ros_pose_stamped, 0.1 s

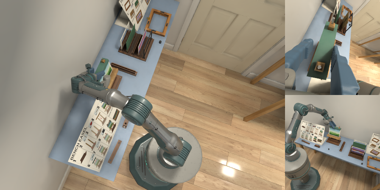R 442 -491 257, -42 -59 -70, -90 37 23, 55. Base. Camera 336 101 1525, -10 -33 -94, -99 5 9
pose: {position: {x: 0.4418, y: -0.4913, z: 0.2572}, orientation: {x: 0.547, y: -0.741, z: 0.122, w: 0.371}}
gripper: {position: 0.0551}
base: {forward: 0.0000, left: 0.0000, turn_left: 0.000}

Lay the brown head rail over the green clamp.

pose: {position: {x: 0.4427, y: -0.4884, z: 0.2606}, orientation: {x: 0.547, y: -0.741, z: 0.122, w: 0.370}}
